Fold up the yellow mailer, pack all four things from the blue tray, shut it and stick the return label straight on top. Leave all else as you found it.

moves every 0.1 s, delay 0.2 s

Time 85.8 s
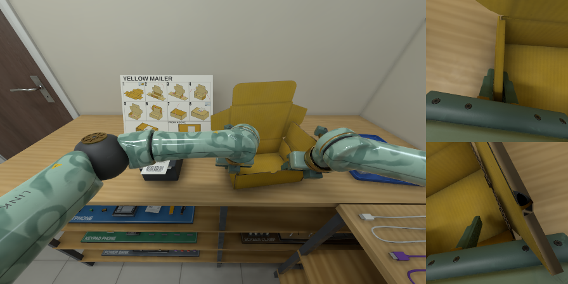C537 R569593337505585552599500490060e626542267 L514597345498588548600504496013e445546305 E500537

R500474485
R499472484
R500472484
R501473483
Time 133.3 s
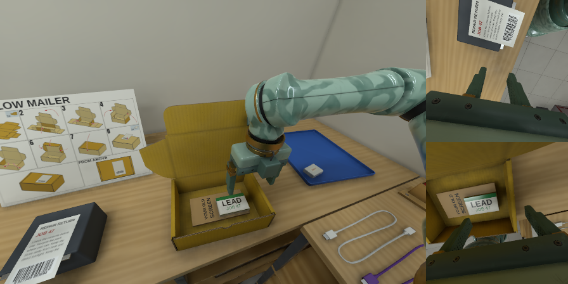C537 R528574308499600500596501529100e604521307 L399561265501600500533500406040e365532207 E480537

R551501516500487499500
R544502516500483499500
R534502514500481499500
R526502512500481499500
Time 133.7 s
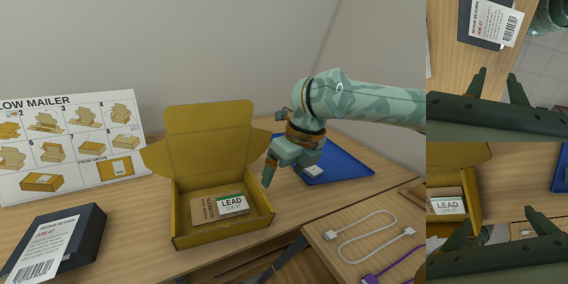C537 R547574314499600500591501541100e617529295 L399561265501600500533500406040e365532207 E480537

R521502511501481499500
R519502510501481499500
R518502510500481499500
R517502510500481500500
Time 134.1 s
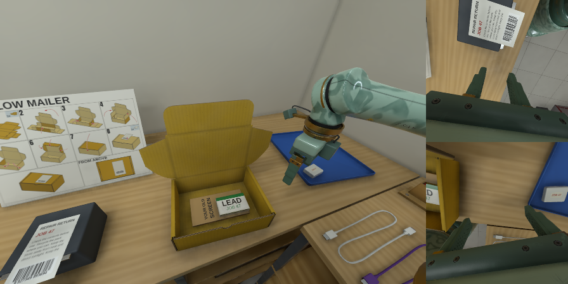C537 R559575319499600500577501564100e623534288 L399561265501600500533500406040e365532207 E480537

R516502510500480500500
R516502509501480500500
R516502509501481500500
R517501510501481500500
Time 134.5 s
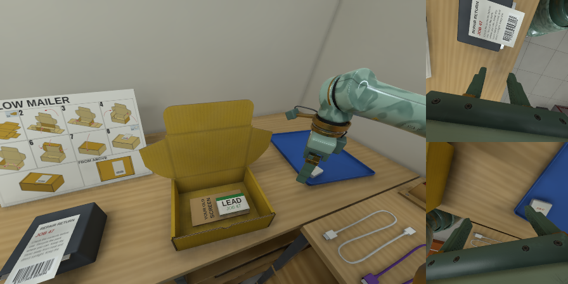C537 R567576324500600499552501585100e626536283 L399561265500600500533500406040e365532207 E480537

R516501510500481499500
R516501509500481499500
R516502509500481500500
R517502509501480500500
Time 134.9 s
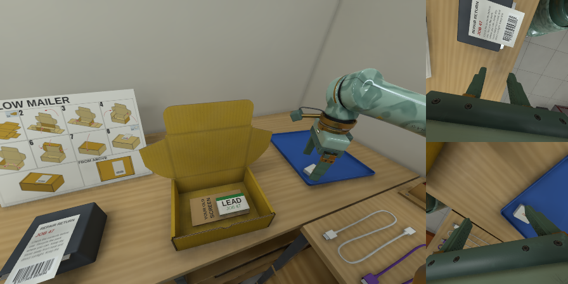C537 R573577328500600500530500595100e627537281 L399561265500600500533500406040e365532207 E480537

R516501510501480500500
R516501510500481500500
R516502510500481500500
R516502509501481500500
